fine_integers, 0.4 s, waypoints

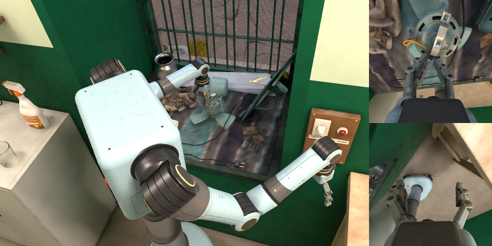R 516 -241 248, 0 0 -100, 0 -100 0, 104. L 439 460 134, 1 0 -100, 53 -85 0, 16. Camera -50 -677 1342, 21 65 -73, 90 -43 -12
51635,-24081,24823,31411,-1,6,10400,43853,46022,13424,30190,8641,86,1565

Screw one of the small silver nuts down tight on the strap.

51646,-24112,24833,31414,-1,13,10400,44316,45614,13439,26195,17192,131,1568
